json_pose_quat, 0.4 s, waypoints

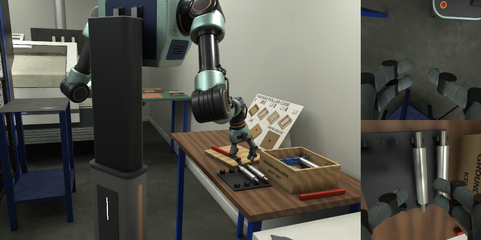R 269 -340 95, 23 -20 -95, 73 -62 30, 32, tips 0 -25 145, 12 24 147, -12 24 147. L 301 301 137, 0 0 -100, -100 0 0, 18, tips 0 18 145, 12 -17 147, -12 -17 147. Base. Camera -787 -681 525, 82 52 -24, 54 -84 3
{"right": {"position": [0.269, -0.340, 0.095], "rotation": [0.138, 0.897, 0.414, 0.063], "gripper": 0.032, "thumb": [0.000, -0.025, 0.145], "index": [0.012, 0.024, 0.147], "middle": [-0.012, 0.024, 0.147]}, "left": {"position": [0.301, 0.301, 0.137], "rotation": [0.000, -0.708, 0.706, -0.002], "gripper": 0.018, "thumb": [0.000, 0.018, 0.145], "index": [0.012, -0.017, 0.147], "middle": [-0.012, -0.017, 0.147]}, "base": [0.000, 0.000, 0.000]}

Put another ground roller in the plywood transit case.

{"right": {"position": [0.284, -0.354, 0.033], "rotation": [0.137, 0.897, 0.415, 0.063], "thumb": [0.000, -0.024, 0.145]}, "left": {"position": [0.302, 0.300, 0.137], "thumb": [0.000, 0.017, 0.145]}}
